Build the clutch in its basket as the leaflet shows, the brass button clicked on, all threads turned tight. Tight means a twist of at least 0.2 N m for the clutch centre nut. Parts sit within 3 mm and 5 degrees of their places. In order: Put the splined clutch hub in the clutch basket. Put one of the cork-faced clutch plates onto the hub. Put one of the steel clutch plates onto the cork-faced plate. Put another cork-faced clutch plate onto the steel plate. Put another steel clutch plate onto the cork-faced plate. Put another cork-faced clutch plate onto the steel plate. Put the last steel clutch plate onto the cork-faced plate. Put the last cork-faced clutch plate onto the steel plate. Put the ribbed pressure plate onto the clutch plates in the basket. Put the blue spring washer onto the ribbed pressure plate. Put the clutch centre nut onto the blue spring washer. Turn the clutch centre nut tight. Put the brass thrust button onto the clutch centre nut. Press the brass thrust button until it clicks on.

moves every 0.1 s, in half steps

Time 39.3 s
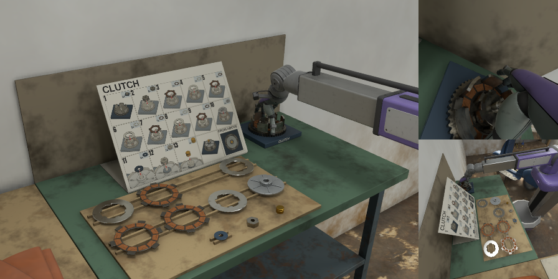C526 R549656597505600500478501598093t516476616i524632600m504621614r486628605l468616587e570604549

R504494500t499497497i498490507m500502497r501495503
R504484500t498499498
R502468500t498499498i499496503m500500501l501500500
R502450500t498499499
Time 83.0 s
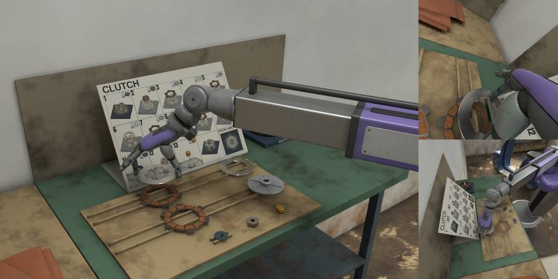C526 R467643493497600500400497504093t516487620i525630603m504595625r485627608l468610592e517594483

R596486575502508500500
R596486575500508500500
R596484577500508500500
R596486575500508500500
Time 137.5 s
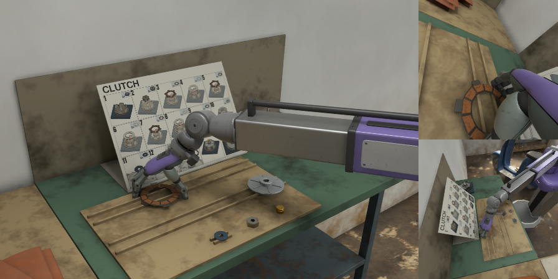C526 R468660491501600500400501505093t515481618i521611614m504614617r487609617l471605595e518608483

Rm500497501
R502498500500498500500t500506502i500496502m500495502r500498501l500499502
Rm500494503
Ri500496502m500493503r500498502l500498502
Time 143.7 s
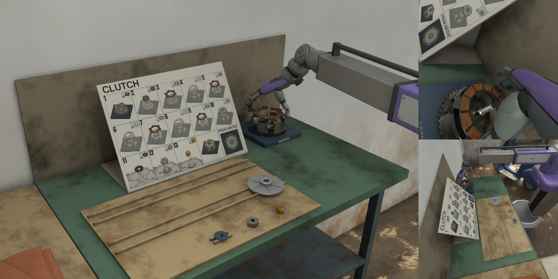C526 R551645597501600503404501527093t521482618i524630602m504613619r485624610l468610593e588594568

hold
hold
hold
R502502500
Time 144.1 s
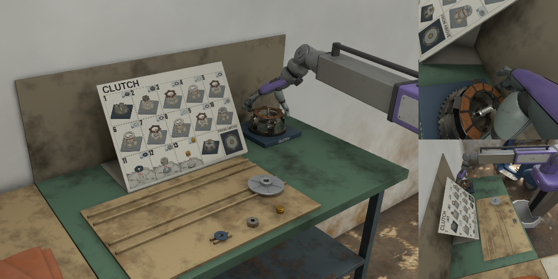C526 R550645597501600503404501527093t521482618i524630602m504613619r485624610l468610593e588594568

R502506500502502498500
R502518498
R502526498
R504530498
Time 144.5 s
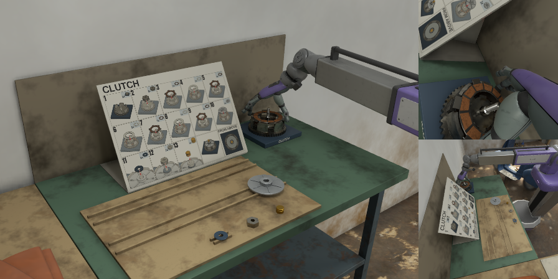C526 R550649597503600503404502528093t521482618i524630602m504613619r485624610l468610593e587597568

R502524500
R502514500
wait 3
R502498498
Rt500504501m500496501r500502499
Rt500501500m500499500r500501500
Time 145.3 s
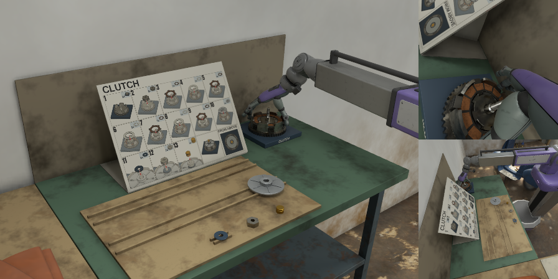C526 R550652597503600503404501528093t521482618i524630602m504614618r485625609l468610593e587600568

Rt500499500m500501500
Ri500501499l500501499
Rt500498500i500502498m500501499r500501499
Ri500502498l500502498
Rt500497499i500503497m500503498r500503497l500503497
Ri500502498
Rt498495497i499496503m500505496r501500499l501504496
Rt496495497i498492506m500505496r502498501l502503496
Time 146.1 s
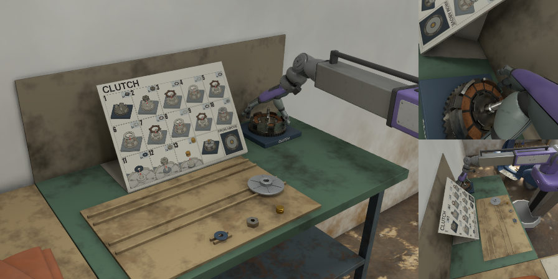C526 R550652597503600503404501528093t520476616i524631600m504619614r485627608l468615588e587600568

R502494500t495495497i498491507r502499500
R502480500i498493505m500502498r502499499l502501499
R502462500t498500499i499495504r501498499
R502442498t499500499i499496502r500497500
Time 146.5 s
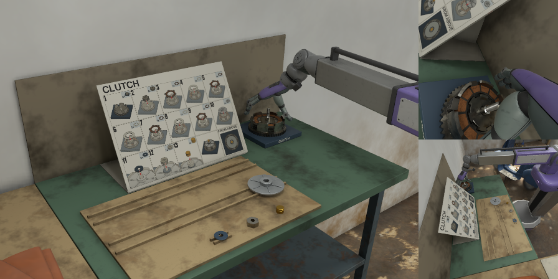C526 R550648597503600503404501528093t516472613i522622607m504622612r487624607l470617586e587598568

R502430498r500498501
R502428498
R502434500
R502460500
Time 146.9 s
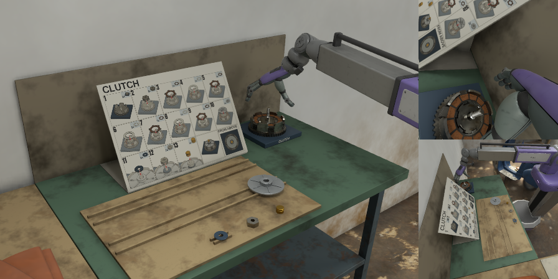C526 R550635597503600504404501528093t515472612i521620607m504622612r487623608l470617586e587587567

R502480500
hold
hold
hold
R503498474500506500500t500502502i500498502m500496503r500496503l501497503
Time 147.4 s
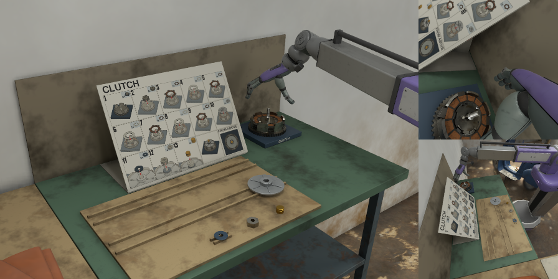C526 R550634597503600503404501528093t515472612i521620607m504622612r487623608l470617586e587585568

R505498447500512502500t500508504i500495504m500493505r500492505l501493506
R508498417500520502500t500511506i500492507m500490507r500490507l501491508
R509498403500526502500t500510505i500490507m500489507r500489507l501490508
R508498393500532502500i500489507m500489506r500489506l500490507
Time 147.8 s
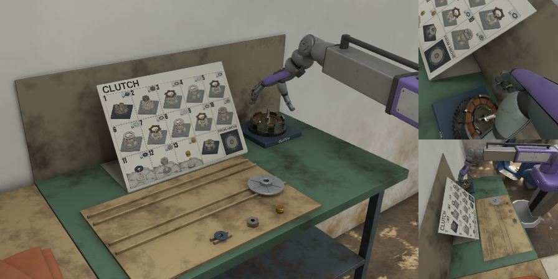C526 R551634583502600503408500540093t515482618i521613614m504612619r487612615l472607594e589585552

R505500389500538502500t500503501i500489505m500489504r500489504l500491506
R501502391500540502500t499502501i500493503m500496502r500496502l500495503
R496506396500540502500t499502501i500495502m500497501r500498501
R490510400500538502500t500504502i500498501m500497500r500497500l500499501
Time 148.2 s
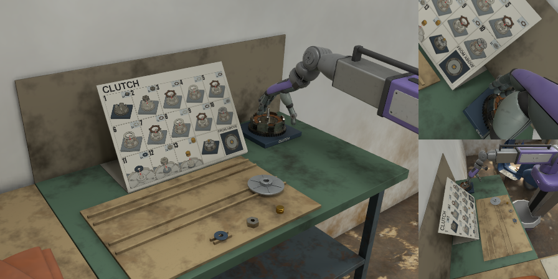C526 R551635563501600503422499562093t515486621i521602619m504604623r487604619l472599600e588586525

R487514403498538502500t500505502i500498501
R483518405498538502500t500505501i500498501
R481520407500540502500t500505500
R479522408500540502500
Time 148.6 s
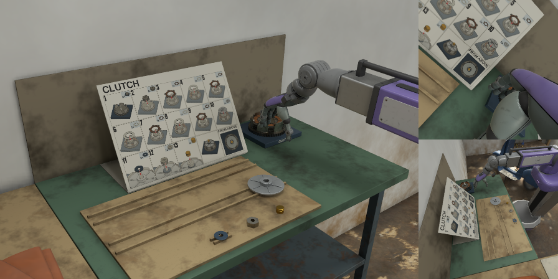C526 R548638544501600503440498580093t515493622i521600620m504600623r487600619l471598600e583590503

R477520408500540502500t500501500i500499500m500499500
R474522402498540502500t500501500m500500501
R474524400498540502500m500500501
R474524402498538502500i500501500m500501500
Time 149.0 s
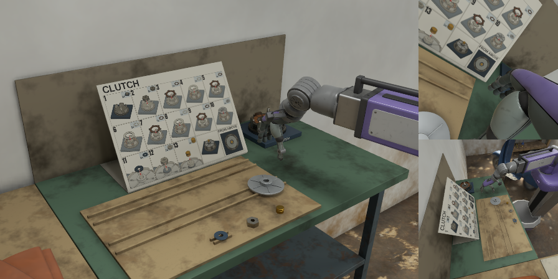C526 R543643525500600503464497593090t515494622i521598620m504600623r487600619l471598600e576594483

R477524408500534502500m500500499
R482526417500528502500
R487526429498522502500
R491524445498516500500
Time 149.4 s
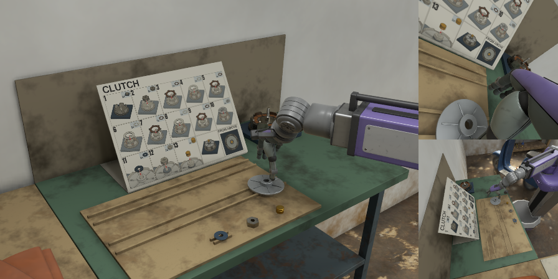C526 R539648509499600504483496599090t515495622i521600620m504600622r487600619l471598600e569598468

R494520458498512500500
R498512476
R501504490
hold
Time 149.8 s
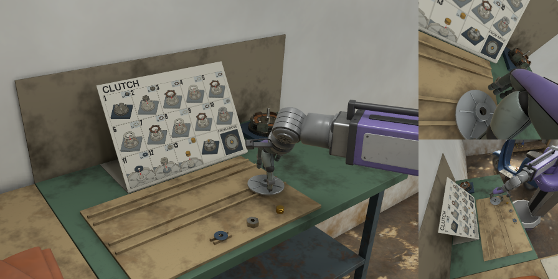C526 R538651503499600503489497599090t515495622i521600620m504600622r487600619l471598600e567601463

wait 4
R502500502
hold
hold
hold
Ri501508497m500512498r499509498l498506497
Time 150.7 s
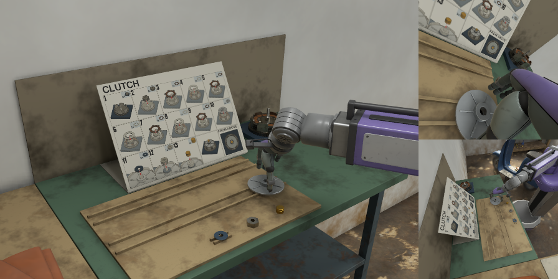C526 R538652504499600503488497599090t515495622i521600620m504600622r487601619l471598600e567601463

Ri502506498m500514497r498514495
Ri502506498m500513497r499514495l498505497
Ri501506497m500509498r499513494l499505496
Ri501506497m500506499r499510494l499505496
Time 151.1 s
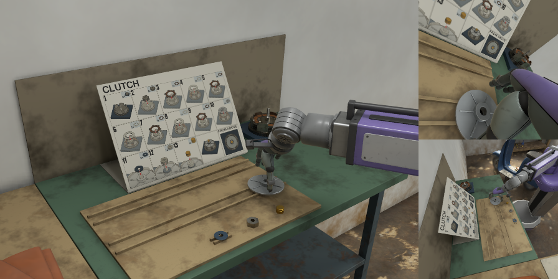C526 R538652504499600503488497599093t515495622i523609617m504617619r486618613l469606596e567601463

Ri500506497m500505499r499509495l499505496
Ri500506497m500504499
Ri500506497
Ri501506496
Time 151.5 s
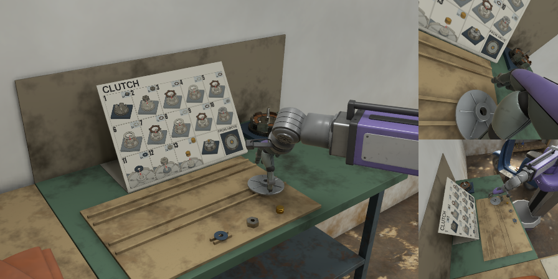C526 R538652504499600503488497599093t515494622i523616613m504621618r485625609l468610593e567601463

Ri501506497r500501499
Ri501505496
Ri500505496
Ri500505496
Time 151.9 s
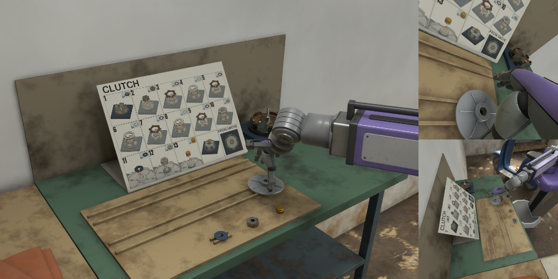C526 R538652504499600503488497599093t515495622i524623609m504622618r485626608l468610593e567601463

R502502502i500505496
R502510502i501505496
R502518500i501504497
R502522500
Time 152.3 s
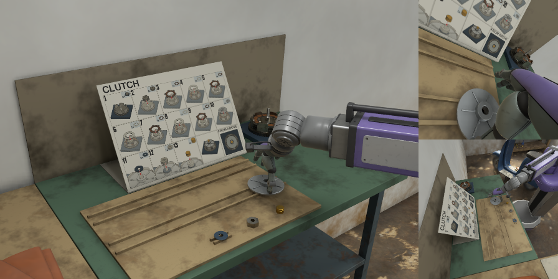C526 R538654504500600503488497599093t515494622i525629604m504622618r485626608l468610593e567602464

R502524500
R500522500
R502516500
R502508500
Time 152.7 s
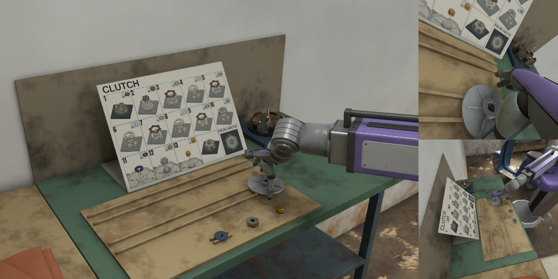C526 R538658504499600503488497599093t515495622i525629604m504622618r485626608l468610593e567606463

hold
hold
Rm500491503
Rm500486505
Rm500486505
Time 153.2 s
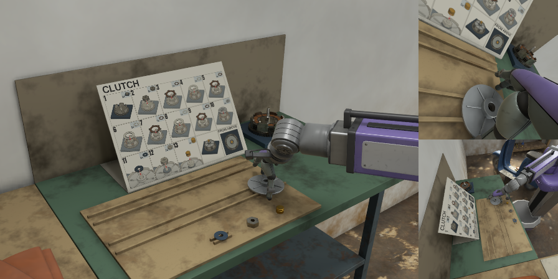C526 R538658504499600503488497599093t515495622i525629604m504611622r485626608l468610593e567606464

Rm500485503
Rm500489502
Rm500485502
Rm500485501
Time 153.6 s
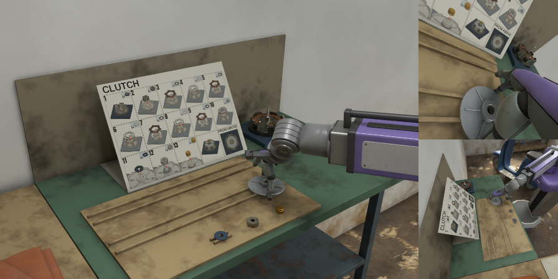C526 R538658504499600503488497599093t515492621i525629604m504601624r485626608l468610593e567606464

Rm500485501
Rm500485501
Rm501486500
hold
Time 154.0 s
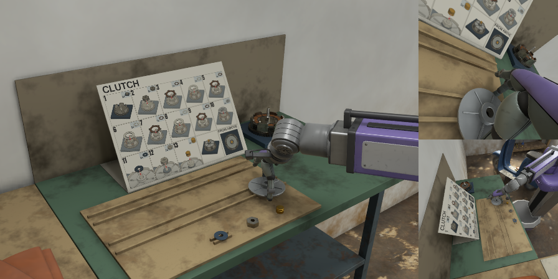C526 R538658504499600503488497599093t516487620i525629604m504595625r485626608l468610593e567606463

Rt499508502m501489500
hold
R502490500
R502474500
R502456500
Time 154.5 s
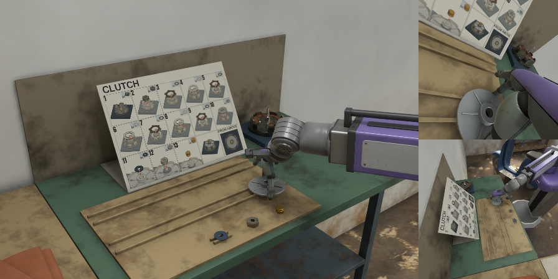C526 R538657504499600503488497599093t515487620i525629604m504595625r485626608l468610593e567605463

R502446500
R502450500
hold
R502490502
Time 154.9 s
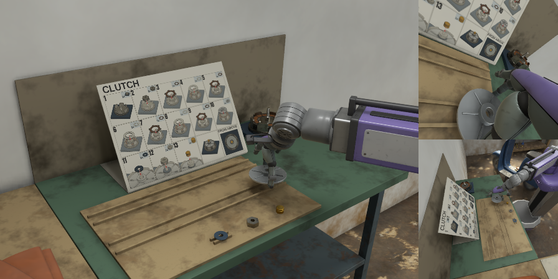C526 R538648504499600503488497599093t515487620i525629604m504595625r485626608l468610593e567598463

hold
hold
R508484517
R512470539
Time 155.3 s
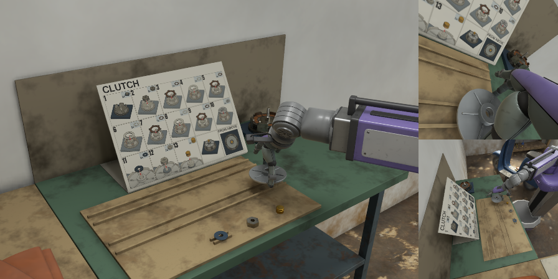C526 R538648505499600503488497599093t515487620i525629604m504595625r485626608l468610593e567598464

R521466568
R527472590
R531476608500500502500
R531476616502498504500
